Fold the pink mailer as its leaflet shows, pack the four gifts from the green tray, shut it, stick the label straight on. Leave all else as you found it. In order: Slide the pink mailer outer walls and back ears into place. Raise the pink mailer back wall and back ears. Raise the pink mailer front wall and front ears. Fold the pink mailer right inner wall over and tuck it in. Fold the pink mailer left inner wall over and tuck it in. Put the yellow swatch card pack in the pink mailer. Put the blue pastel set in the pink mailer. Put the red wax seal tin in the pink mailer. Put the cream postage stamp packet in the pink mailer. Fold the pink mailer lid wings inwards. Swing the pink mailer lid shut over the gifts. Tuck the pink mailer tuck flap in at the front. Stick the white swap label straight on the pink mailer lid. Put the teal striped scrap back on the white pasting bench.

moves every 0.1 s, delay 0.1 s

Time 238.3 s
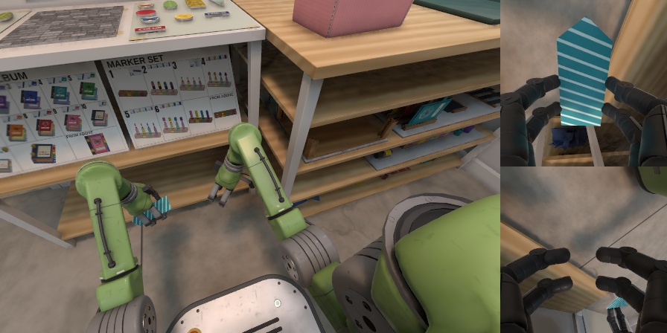C550 R475647337467594489468478408025t519479630i518521631m482521630r482479631e530612279 L420652328507597523449483584049t518531646i518466646m482465646r482531646e440624248 E481550

R500492500e500492501 L500491500e500493500
R500491500e500493500 L500492500e500493500
R500491499e500493500 L500492500e501493500
R501493499e500494500 L500493499e501494499
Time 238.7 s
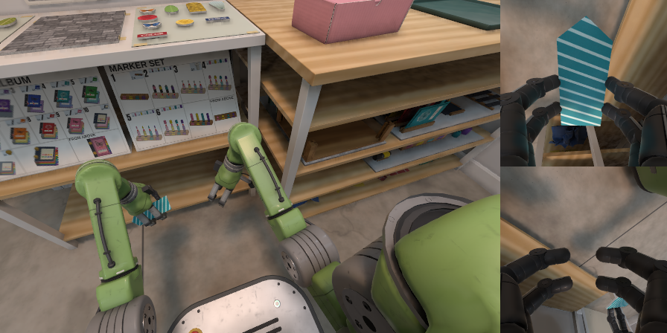C550 R475647337467594489468478408025t519479630i518521631m482521630r482479631e530612279 L420652328507597523449483584049t518531646i518466646m482465646r482531646e440624248 E481550

R501494500e500494500 L500493500e501494500
R500493500e500493501 L500492500e501493500
R500491500e500492500 L500491500e501493500
R500492499e500493500 L501492499e501493500
